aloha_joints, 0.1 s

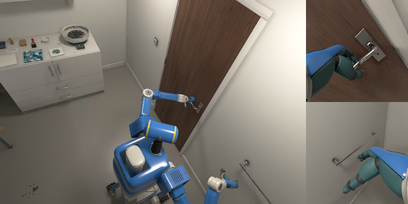R joints -6 74 50 141 -113 94 -65, 434 -380 1205, 68 42 -60, 45 -89 -12, 96, tips 15 -12 123, 21 106 124, 4 106 125. L joints 62 77 -63 93 51 -37 49, 716 346 1010, 34 -1 -94, -94 3 -34, 25, tips 16 -28 123, 21 -67 125, 4 -70 125. Torso joints 598. Base. Camera -355 -377 2451, 39 49 -78, 86 -49 13
[1.074, 1.341, -1.105, 1.619, 0.894, -0.640, 0.861, 0.26, 0.016, -0.028, 0.123, 0.021, -0.067, 0.125, 0.004, -0.070, 0.125, -0.103, 1.286, 0.872, 2.456, -1.964, 1.635, -1.132, 1.00, 0.015, -0.012, 0.123, 0.021, 0.106, 0.124, 0.004, 0.106, 0.125, 0.598, 0.000, 0.000, 0.000]

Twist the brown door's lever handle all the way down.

[1.033, 1.311, -1.104, 1.598, 0.831, -0.614, 0.894, 0.35, 0.015, -0.022, 0.124, 0.021, -0.071, 0.126, 0.004, -0.071, 0.126, -0.103, 1.286, 0.872, 2.456, -1.964, 1.635, -1.132, 1.00, 0.015, -0.012, 0.123, 0.021, 0.106, 0.124, 0.004, 0.106, 0.125, 0.598, 0.000, 0.000, 0.000]
